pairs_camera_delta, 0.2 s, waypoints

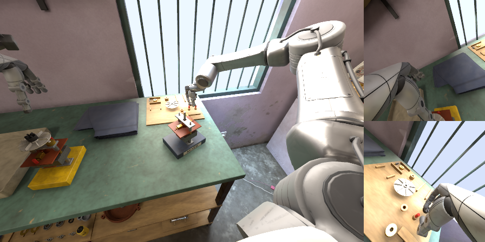R 49 -102 796, -1 75 67, -36 -62 69, 10, tips 17 32 122, 18 70 124, 7 47 80, -11 44 71. L -445 -71 419, 0 76 65, 46 58 -67, 104, tips 9 10 133, 25 -112 135, 6 -113 135, -11 -113 131. Base. Head -27 41. Camera 496, 0 -76 -65

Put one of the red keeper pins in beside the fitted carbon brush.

R: position x=-4 y=+11 z=+7 grip=-1 thumb thumb_x=+0 thumb_y=+0 thumb_z=+0 index index_x=+0 index_y=+0 index_z=+0 middle middle_x=+0 middle_y=+1 middle_z=+1 ring ring_x=+0 ring_y=+0 ring_z=+0 | L: position x=+0 y=+0 z=+0 rotation rx=+0.0 ry=+0.1 rz=-0.1
